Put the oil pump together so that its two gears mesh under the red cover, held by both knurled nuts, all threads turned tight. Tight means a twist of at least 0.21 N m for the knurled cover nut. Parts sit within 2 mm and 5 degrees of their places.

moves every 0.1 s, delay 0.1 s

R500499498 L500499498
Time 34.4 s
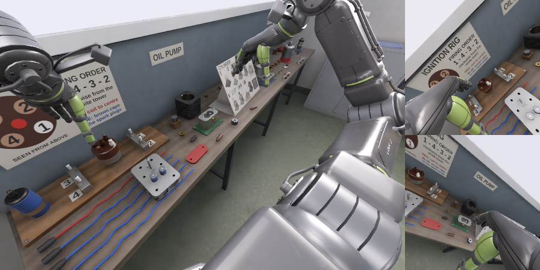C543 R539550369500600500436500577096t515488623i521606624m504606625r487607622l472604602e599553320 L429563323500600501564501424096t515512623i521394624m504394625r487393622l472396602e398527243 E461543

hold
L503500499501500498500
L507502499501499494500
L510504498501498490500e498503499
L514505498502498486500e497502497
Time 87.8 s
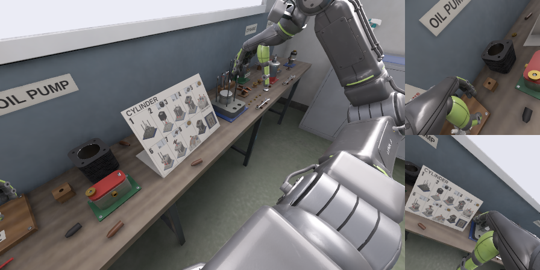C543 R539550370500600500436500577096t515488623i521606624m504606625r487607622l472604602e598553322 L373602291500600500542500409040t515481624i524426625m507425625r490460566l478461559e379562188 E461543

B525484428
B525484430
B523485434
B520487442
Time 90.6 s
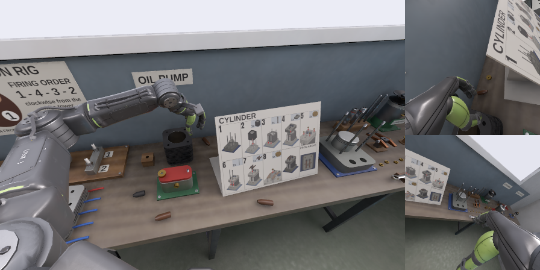C542 R645550260500600500540500592096t515488623i521606624m504606625r487607622l472604602e628553183 L499603371500600500439500421040t515481624i524426625m507425625r490460566l478461559e414563323 E524542

hold
hold
hold
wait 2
L505506503501504500500t500499500i500501500m500502500
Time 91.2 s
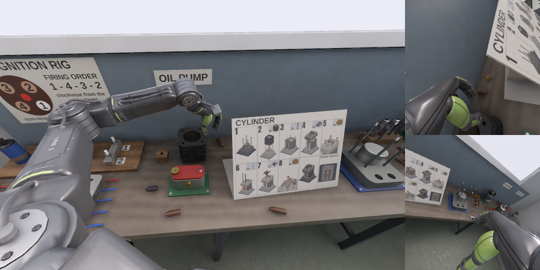C542 R646551249500600500546500589096t515488623i521606624m504606625r487607622l472604602e625553174 L509603371500600500433500426040t515481624i524426625m507425625r490460566l478461559e421563329 E528542

L511513508501509500500t501497500i500502500m500501500
L517519511501514501500t501492499i499504499m500503499r500500498l501499499
L520524513502516501500t500498500i500501500m500501500r500500501l501500500
L520527514502517500500t500502500l500500501
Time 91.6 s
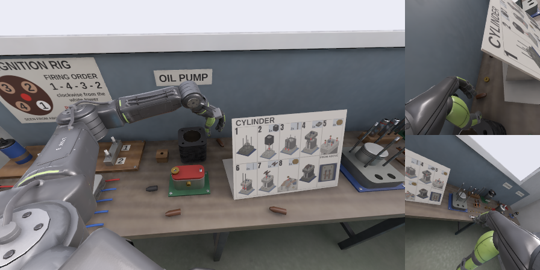C542 R646550249500600500546500589096t515488623i521606624m504606625r487607622l472604602e625553174 L514608375499600501424500435036t515478624i524428625m507427625r490460565l479461559e425565331 E528542

L519528515502518500500l500500501
L518529515503519500500
L518529515503518500500
L520528515503518501500
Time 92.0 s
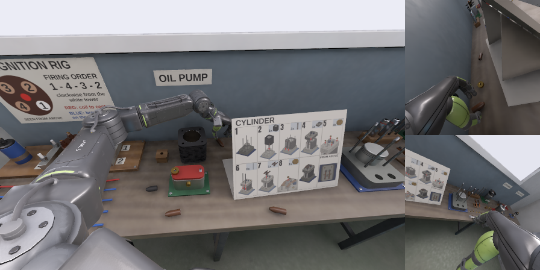C542 R646551249500600500546500589096t515488623i521606624m504606625r487607622l472604602e624554174 L523621382498600504409500458037t515479624i524428625m507427625r490460566l479461560e436571333 E528542

L523525514503518501500
L531516510502513500500
L537508506502508500500
L532504503502504500500
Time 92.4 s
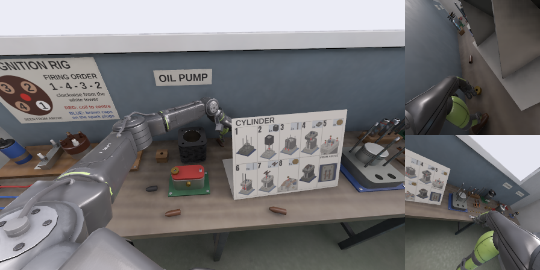C542 R646551249500600500546500589096t515488623i521606624m504606625r487607622l472604602e624554174 L534632388498600507402500481037t515479624i524428625m507427625r490460566l479461560e453577334 E528542

L522502500
L510500500
hold
L498499500
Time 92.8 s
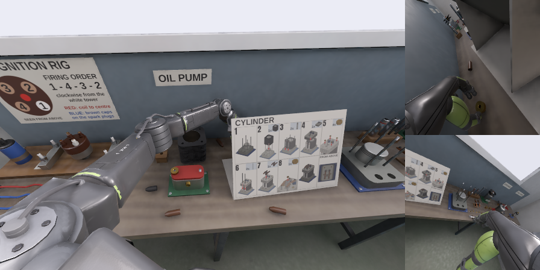C542 R646551249500600500546500589096t515488623i521606624m504606625r487607622l472604602e624554174 L544634388498600508401500484037t515479624i524428625m507427625r490460566l479461560e466577333 E528542

hold
L499500499
L499502499
L499506498
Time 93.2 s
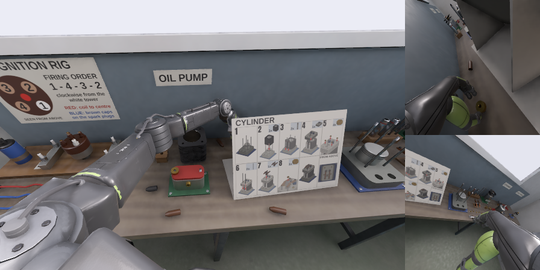C542 R646550249500600500546500589096t515488623i521606624m504606625r487607622l472604602e624554174 L545634389498600509401500484037t515479624i524428625m507427625r490460566l479461560e466577333 E528542

L499511499
L498514499t500496500i500505500m500504500e504504498
L498510499
L499503500i500505500m500504501
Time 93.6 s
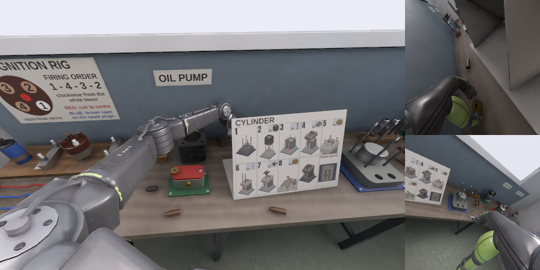C542 R646551249500600500546500589096t515488623i521606624m504606625r487607622l472604602e624554174 L545639388498600509401500484036t515479624i524428625m507428625r490460566l479461560e467579333 E528542

L499501499t500497501i500505500m500504501
Lt500497500i500505500m500505500
Lt500496500i500505500m500506500
Lt500495500i500506500m500506500
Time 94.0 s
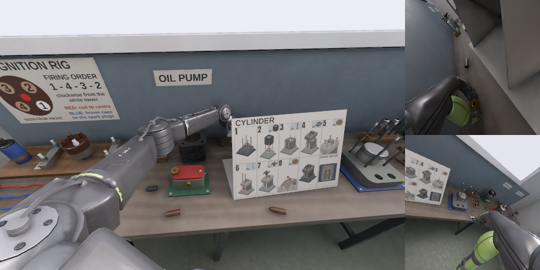C542 R646551249500600500546500589096t515488623i521606624m504606625r487607622l472604602e624554174 L545640388499600509401500484026t515475624i524435626m507434626r490460566l479461560e467580332 E528542

Lt499500500i500506500m500501500
Lt500495499i499503499m500502499r500500499
L498501500t501489497i499504498m499504497r500500497l500500498
Lt502483496i498505498m499507497l501500497
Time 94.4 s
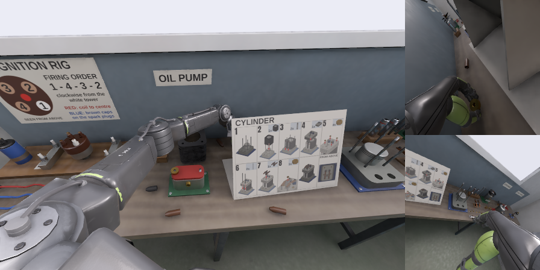C542 R646551249500600500546500589096t515488623i521606624m504606625r487607622l472604602e624554174 L545640388499600509401500484023t515475625i524438626m507436626r490460566l479461560e467580333 E528542

Lt502485496i499506498r500500497
Lt501485496i499507498m500507498r500500497l501499497
L498500500500501500500
L497498500r500500497l500500498
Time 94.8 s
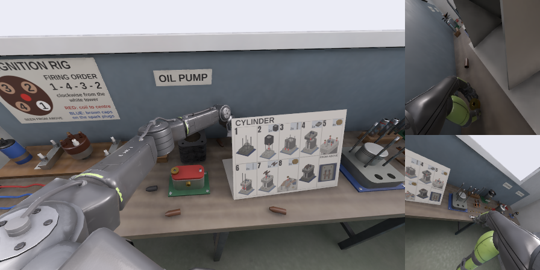C542 R646551249500600500546500589096t515488623i521606624m504606625r487607622l472604602e624554174 L545640388499600509401500484021t516473624i524438625m506437625r491460563l479461556e467580333 E528542

L495495498500502500500i498508498r500500497l500500498
L486494490500505500500
L476493480500507500500m500508497r499499497l500499498
L470484474500508500500
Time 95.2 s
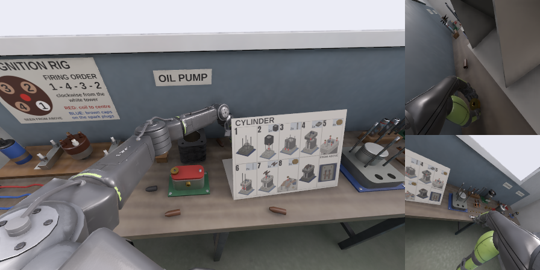C542 R646551249500600500546500589096t515488623i521606624m504606625r487607622l472604602e624554174 L542639386499600509401500489021t515472624i524437626m506437626r491460559l479460554e463580333 E528542

L470473472500509500500
L471466471500509499500m500507497r500499499l500499499e458485501
L472465470499509499500
L471468470499508500500
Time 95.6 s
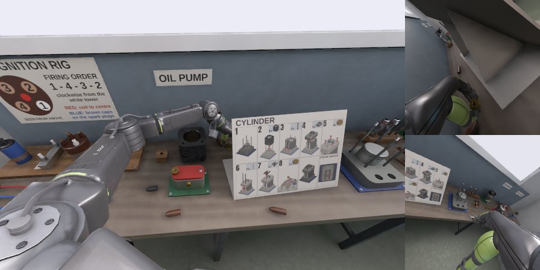C542 R646550249500600500546500589096t515488623i521606624m504606625r487607622l472604602e625554174 L530629375500600510400500501021t515473624i524438626m506437626r490459557l478459552e443576333 E528542

L471470469499506500500r500499499l500500499
L470473466499504500500
L469477464
L468482462
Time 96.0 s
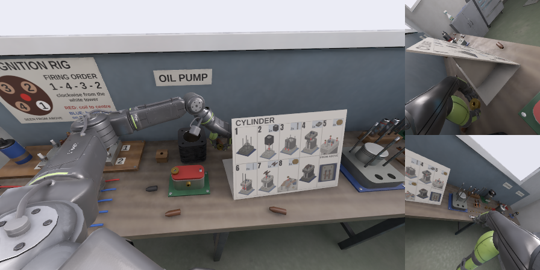C542 R646551249500600500546500589096t515488623i521606624m504606625r487607622l472604602e625554174 L517617361501600509401500511021t515473624i524438626m506437625r490458556l478459551e426571330 E528542

L469486461e463487482
L471492461e464486480
L473497464
L480504473
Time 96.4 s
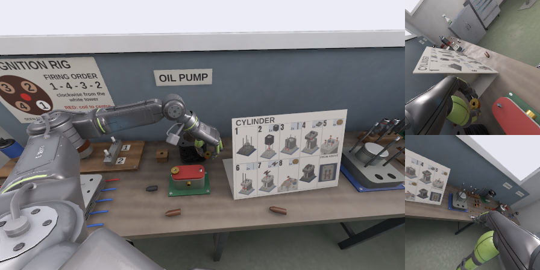C542 R646550249500600500546500589096t515488623i521606624m504606625r487607622l472604602e625553174 L505611344501600509401500511021t515473624i524438626m506437625r490458556l478459551e409566322 E528542

L488510484
L494508493
hold
hold
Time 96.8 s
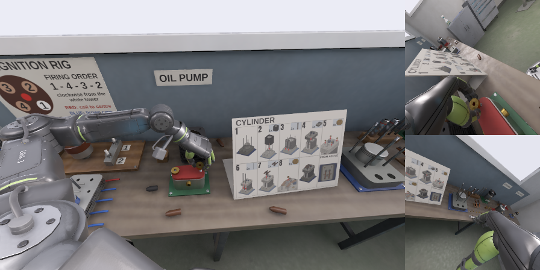C542 R647550249500600500546500589096t515488623i521606624m504606625r487607622l472604602e625553174 L499614336501600509401500511021t515473624i524438626m506437625r490458556l478459551e402565317 E528542

hold
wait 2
L500499500
L501500499
L502502499t499486496r500499499
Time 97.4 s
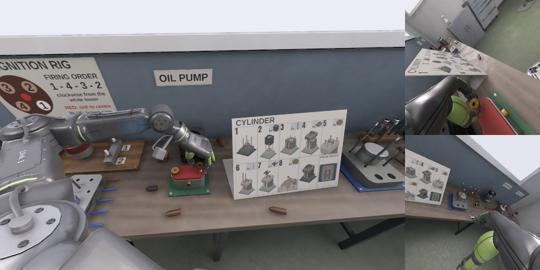C542 R646550249500600500546500589096t515488623i521606624m504606625r487607622l472604602e625553174 L499614336501600508401500511021t515473624i524438626m506437625r490458556l478459551e403565317 E528542

L501503499
L499504500
L499505500
L499505500
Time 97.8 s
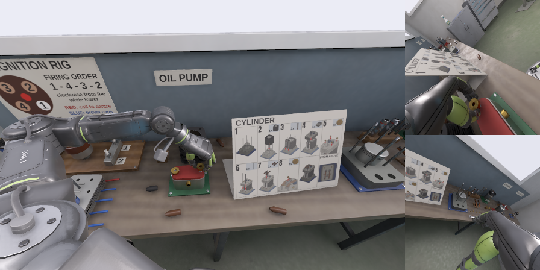C542 R646550249500600500546500589096t515488623i521606624m504606625r487607622l472604602e625553174 L499616336501600508401500511021t514473624i524438626m507437626r490457555l478459551e403565317 E528542

L499506500
L499505500
hold
hold
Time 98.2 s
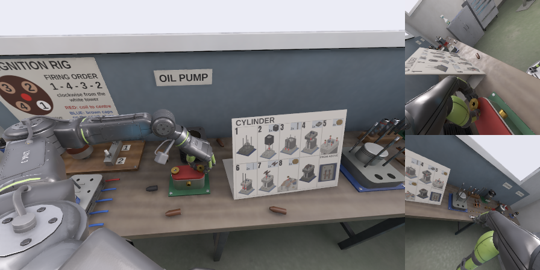C542 R646550249500600500546500589096t515488623i521606624m504606625r487607622l472604602e625553175 L499618335501600509401500511021t514473624i524438626m507437625r490457555l478459551e403566317 E528542

L496500503495500501500t501490498i499505498m500505498
L494500501491500502500t500498500i500501500m500501500
L492500485494500501500t500502500i500499500m500499500
L493501470t500504500i500499500m500499500
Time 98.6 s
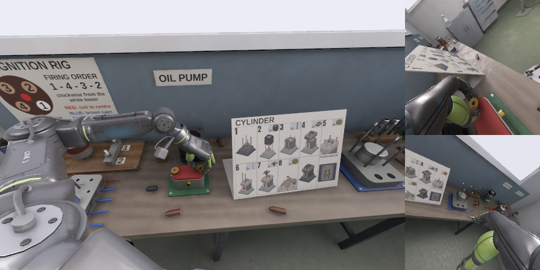C542 R646551249500600500546500589096t515488623i521606624m504606625r487607622l472604602e624553174 L498618335500600501401500511022t514472624i524436626m507434626r490457555l478459551e403566317 E528542

L506501479t500504500m500501499
L521499504t500501500i500495500m500499499r500501502l500501501
L520499531t500499500i500497499r500502504l500501503
L508499546r500502507l501502506
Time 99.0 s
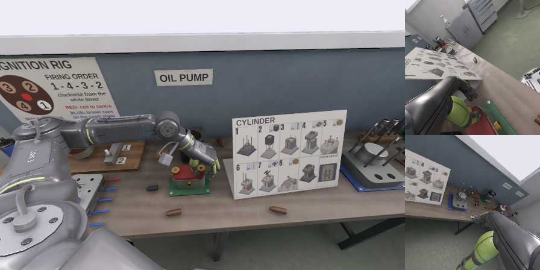C542 R647550250500600500546500589096t515488623i521606624m504606625r487607622l472604602e625553175 L504618331500600500401500511028t516476624i524434626m507434625r490458556l478459551e406568319 E528542

L490498542
L478498526t487487499r500501504
L474501491t496494499r500500502l500500502
L479499465t499498500r500500502l500500502
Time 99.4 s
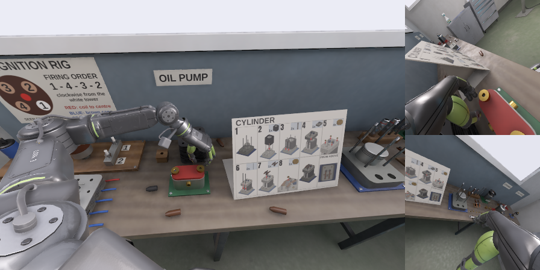C542 R646551249500600500546500589096t515488623i521606624m504606625r487607622l472604602e625553174 L498618343500600500401500511027t516474624i524433625m507433625r490460563l479461557e407568319 E528542

L494499454t499500500r500500502
L508501454i501513499e500498500
L518500480i500508499m501509498
L525499514i500502500l500500501
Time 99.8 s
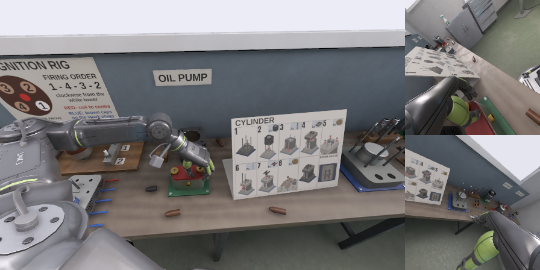C542 R646550249500600500546500589096t515488623i521606624m504606625r487607622l472604602e625554174 L498618327500600501401500511026t515473624i524433625m507432625r490460565l478461559e401566315 E528542

L517501538m500501500r500500501
L503500546i500499500m500499500
L486499539t492497500m500499500
L477499517t488488499
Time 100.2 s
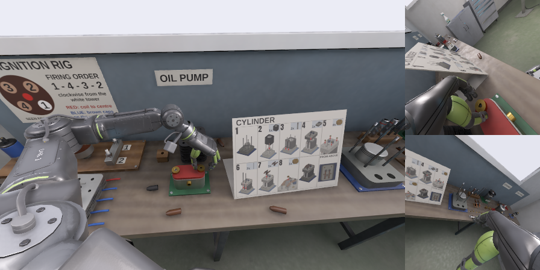C542 R647550250500600500546500589096t515488623i521606624m504606625r487607622l472604602e625553175 L503618342500600500401500510032t521480625i524433625m507433625r490460566l478461559e409569322 E528542

L475500483t496496499
L482498459t497499500
L498499452
L511501460i501513498
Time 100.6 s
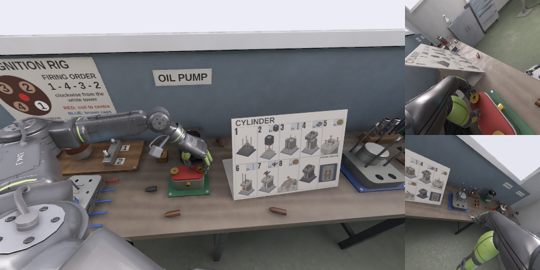C542 R646551249500600500546500589096t515488623i521606624m504606625r487607622l472604602e624553173 L495617334501600501400501510034t515473624i524425626m505424627r490460566l478461559e400566314 E528542

L521500491m501509498e520506516
L525500522i500501500m500502500
L514500541i500499501
L498499546
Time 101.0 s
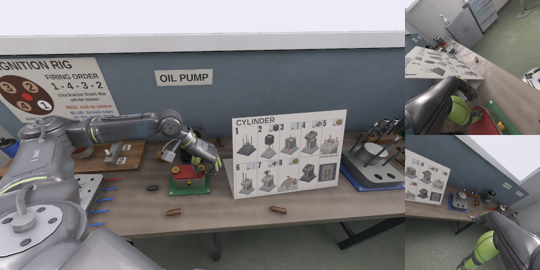C542 R647550250500600500546500589096t515488623i521606624m504606625r487607622l472604602e625553175 L504618333500600499401500511029t524477625i524433625m507433625r490460566l478461559e408568321 E528542

L482499535t486495499
L474500507t488489498
L476500476t497497500
L487499456t499500500
